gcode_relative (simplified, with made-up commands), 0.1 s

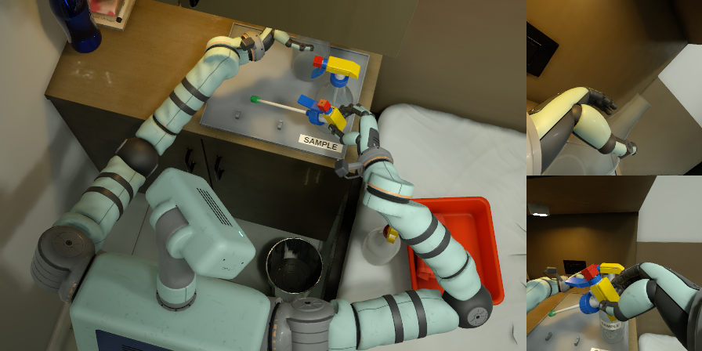R 529 -198 1026, 30 71 -64, 95 -22 21, 17, tips 16 27 104, 19 58 105, 4 56 103. L 762 -97 938, 7 -100 -4, -100 -7 1, 60, tips 13 -3 104, 18 -76 105, 3 -75 105. Base. Camera 0 -189 2150, 33 8 -94, 26 -97 0

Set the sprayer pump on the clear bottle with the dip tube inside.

T1 G91 G1 X0.0 Y0.0 Z0.0 A0.0 B0.0 C0.0 S2.0
T2 G91 G1 X0.0 Y0.0 Z0.0 A0.0 B0.0 C0.0 S54.5
T2 M100 (thumb) 0.1 -6.5 0.3
T2 M100 (index) 0.0 5.7 0.6
T2 M100 (middle) 0.0 5.6 0.0
